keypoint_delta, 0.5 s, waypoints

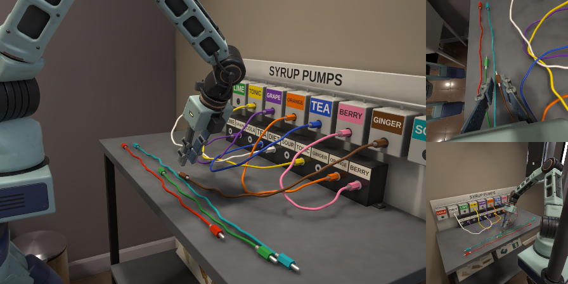R -57 292 904, -32 86 40, 78 0 62, 21. Base. Camera 1221, 1 27 96, 100 -2 0

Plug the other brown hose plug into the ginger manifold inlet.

R494538506501499504492498500 B500500500
